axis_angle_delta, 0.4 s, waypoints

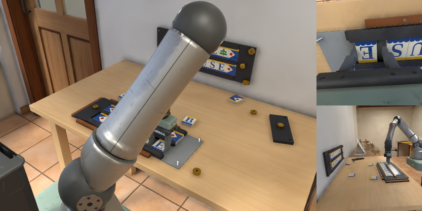R 410 82 880, 0 0 -100, -1 100 0, 56. Base. Camera -206 -361 1512, 68 50 -53, 59 -81 0

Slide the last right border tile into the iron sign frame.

position: 0.6 -0.2 2.8; rotation: 0.09 0.13 0.99 2.1
base: 0.0 0.0 0.0
